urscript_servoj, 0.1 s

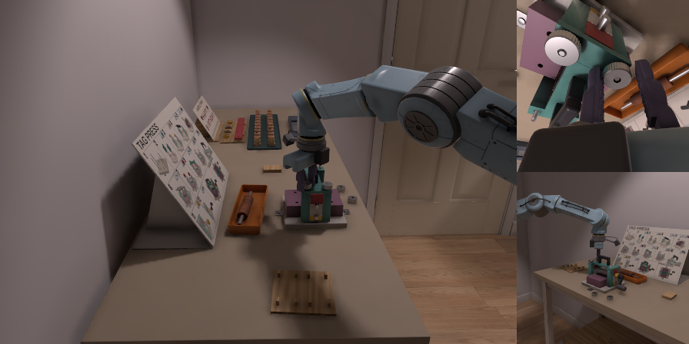R joints -11 67 -28 45 2 88 136, 760 27 120, -1 1 -100, -16 99 1, 30. Torso joints 581. Base. Camera 127 605 529, 76 -51 -41, -57 -82 -3
servoj([-0.1975, 1.1641, -0.4921, 0.7785, 0.0262, 1.5339, 2.3742])
rq_move(150)
set_torso([0.581])
set_base([0.000, 0.000, 0.0000])

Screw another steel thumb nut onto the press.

servoj([-0.1578, 1.1773, -0.3991, 0.7155, -0.0654, 1.5575, 1.9717])
set_base([0.000, 0.000, -0.0002])
